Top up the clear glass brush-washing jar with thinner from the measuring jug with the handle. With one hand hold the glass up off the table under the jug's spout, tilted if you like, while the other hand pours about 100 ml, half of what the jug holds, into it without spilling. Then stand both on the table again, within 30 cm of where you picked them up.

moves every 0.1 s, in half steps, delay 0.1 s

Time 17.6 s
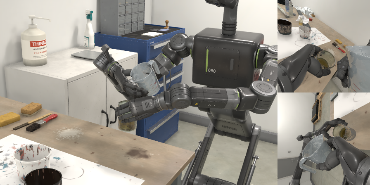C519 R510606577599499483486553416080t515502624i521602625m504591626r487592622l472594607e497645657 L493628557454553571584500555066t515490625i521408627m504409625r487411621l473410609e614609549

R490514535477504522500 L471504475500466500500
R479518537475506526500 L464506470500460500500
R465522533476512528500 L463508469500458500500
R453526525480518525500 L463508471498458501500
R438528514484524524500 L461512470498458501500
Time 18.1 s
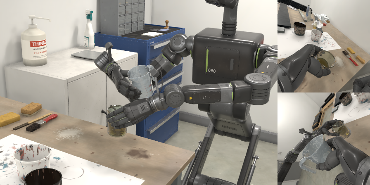C519 R504612585596516475471532410080t515502624i521602625m504591626r487592622l472594607e499649666 L484631550434553553563499578066t515490625i521408627m504409625r487411621l473410609e610601550

R426530505487528522500 L461516470501460502500
R415530499491534518500 L468534472501464502500
R410530493495536515500 L475550477500472500500
R410530490495538515500e508508506 L486548486500484500500
R410530487493538514500 L494536492500492500500
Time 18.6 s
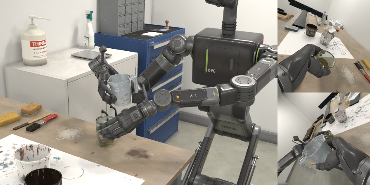C519 R485620585583527452446519418080t515502624i521602625m504591626r487592622l472594607e500651674 L475638543422553534539500592066t514490625i521408627m504409625r487411621l473410609e600607558

R412530486495538512500t505547491i499483503r501497500 L500526497t503457489i500511501m501521498
R410528487495538512500 L502520499
R410534487495538515500 L503510500
R413540487493536514500t505548492r500499500
R424554488495532510500m500487499r500501500
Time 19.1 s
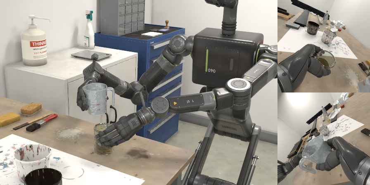C519 R458630581557534425419505441081t515501624i521602625m504590626r488591622l472594607e503653674 L473645542421553531536500593066t515490625i521408627m504409626r487411621l473410609e598611562

R436568489497526508500
R458572491500516506500
R476564494500508503500r500497500
R492548497
R496534498
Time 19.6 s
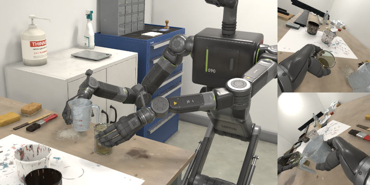C519 R444647579543535417411500454081t515500624i521602625m504590626r488591622l472594607e507656672 L473645542421553531536500593066t516490625i521408627m504409626r488411621l473410609e598611562

R499522498r500501500
R500516500
hold
R503502500r500498500
hold
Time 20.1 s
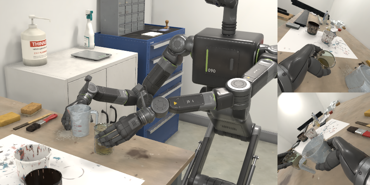C519 R443652579543535417411500454081t516500624i520602625m504590626r488591622l472594607e508657671 L473645542421553531536500593066t516490625i521408627m504409626r488411621l473410609e598611562

hold
Rr500502500
Rt501528499i500491502m500493499r500501500 L501500502t500475497i500507501m500512500r500503500
Rt500503500i500499500m500499500r500499500 Lt500498500i500501500m500501500r500501500
Rt500499500i500501500m500501500r500499500l500501500 Lt500501500i500499500m500499500r500499500l500499500
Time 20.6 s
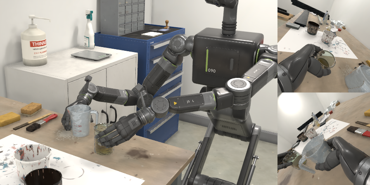C519 R444652578543535417411500454082t516499624i520602625m504590626r488592622l472594607e508657671 L473645542421553531536500593067t516491625i521408627m505409626r488411621l473410609e597611562

Rt500499500i500502499m500502500r500501500 Lt500501500i500498500m500498500r500498500l500498500
Rt500499500m500503500r500503500l501500500 L503498503t500501500i500498500m500498500r500497500l500497499
Rm500503500r500504500l501501500 Lt499501500i500498500m500497500r500497500
Rt499492499i500503499m500512500r500512500l500507497 Lt499508499i500494499m500493500r500492500l500493497
Rt499491498i500504498m500513499r500512500l499510495 Lt499516499i500492498m500488500r500488500l500492496
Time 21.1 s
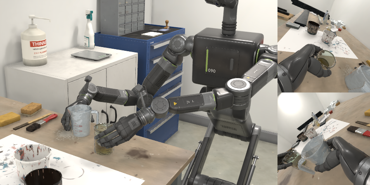C519 R444653578543535417411500454088t517495624i521601626m504593626r488594622l473595607e508657671 L473646542421553531536500593074t516494625i521403627m505406626r488407621l473408608e597611562

Ri501506498m500510499r500510500 Lt499515499i499491497r500491500l500492496
Rt499498500i501504499 Lr500495500l499493497
Rt499501501 Lt500502500i500498499m499500499r500499500
Rl500502499 Lm499503500
Lr500501500
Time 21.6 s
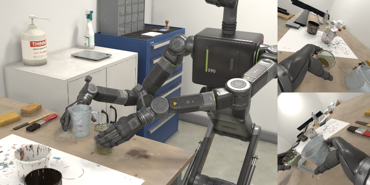C519 R444653578543535417411500454096t515487623i521606624m504605625r488606622l472603603e508657671 L473646542421553531536500593096t515510624i521396625m504395625r488396622l472400604e597611562

Lm500502500
R500494506 L507494499i500496499
R495490515 L516488497i500495498
R486484530 L528480492
R478478545i500499500 L538472489i500497499e537488466
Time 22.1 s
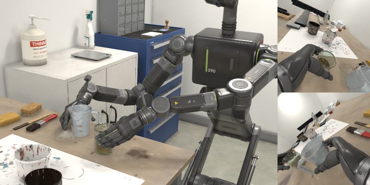C519 R443652580543535417411500454096t515489623i521606624m504605625r488606622l472604602e508657672 L474645541421553531536500593096t515509624i521397625m504398625r488397622l472399604e599611561

R470468560 L550460484e546482458
R463454574 L558446482i500497499e558472454
R460440579 L564436480e563466454
R464432572 L563436481i500501500e558464461
R473436557 L551444483i500503501e546468471
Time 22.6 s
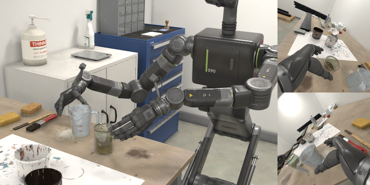C519 R434641597543535417411500454096t515489623i521605624m504605625r488606622l472604602e502653680 L487633536421553530536500593096t515509624i521394624m504398625r488397622l472399604e612606550

R480450541 L536456487i500503501e533474480
R488468526 L523472493e519484489
Le507492496
hold
hold
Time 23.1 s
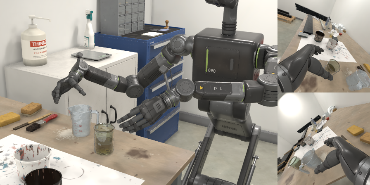C519 R430633605543535417411500454096t515489623i521605624m504605625r488606622l472604602e498648685 L494625534421553531536500593096t515509624i521397625m504398625r488397622l472399604e620601545

hold
R503496500
hold
hold
hold
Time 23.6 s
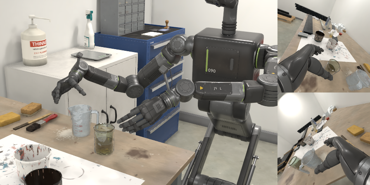C519 R430633604543535417411500454096t515489623i521605624m504605625r488606622l472604602e498648685 L494625534421553531536500593096t515509624i521397625m504398625r488397622l472399604e620601545

hold
hold
hold
hold
hold
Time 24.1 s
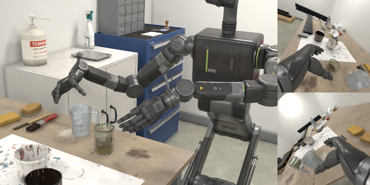C519 R430633604543535417411500454096t515489623i521605624m504605625r488606622l472604602e498648685 L493625534421553531536500593096t515509624i521397625m504398625r488397622l472399604e620601545

hold
hold
hold
hold
hold
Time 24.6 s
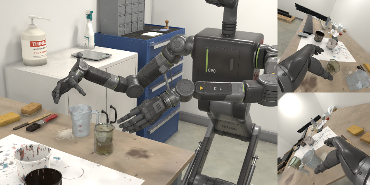C519 R430633604543535417411500454096t515489623i521605624m504605625r488606622l472604602e498648685 L493625534421553531536500593096t515509624i521397625m504398625r488397622l472399604e620601545

done
